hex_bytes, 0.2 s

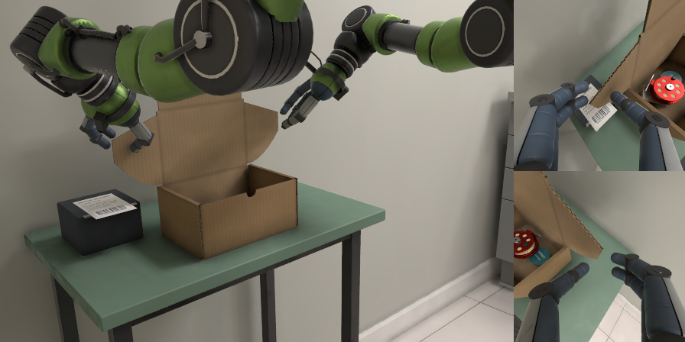R 61 198 1083, -66 68 32, 16 -29 94, 31, tips 0 -23 145, 12 25 146, -12 25 146. L -243 189 869, -13 67 73, 94 31 -12, 31, tips 0 25 146, 12 -23 147, -12 -23 147. Base. Camera 387, -1 28 96, 100 4 0

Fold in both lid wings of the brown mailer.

8DB7AA8798118257B6C5A8007F08028007EB8018007EC801804801805800800800C08800800800800800800800800800800800800
